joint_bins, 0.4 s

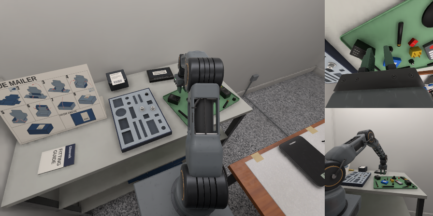R joints 22 45 78 0 58 -20, 568 -206 73, 0 1 -100, -4 -100 -1, 26. Torso joints 469. Base. Head -21 50. Camera 12 138 672, 60 -23 -77, -36 -93 0

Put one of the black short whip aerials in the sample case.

144 147 95 127 142 115 70 128 128 128 128 128 128
